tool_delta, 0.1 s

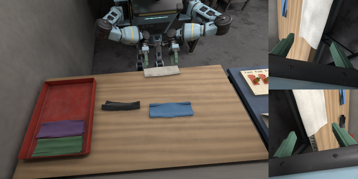R 59 724 632, 8 53 -84, 4 -85 -53, 84. L 268 726 649, 6 53 -85, -4 85 52, 84. Base. Camera 1597, -3 86 51, 100 4 0

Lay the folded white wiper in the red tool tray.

R499500515 L500500515500500500500
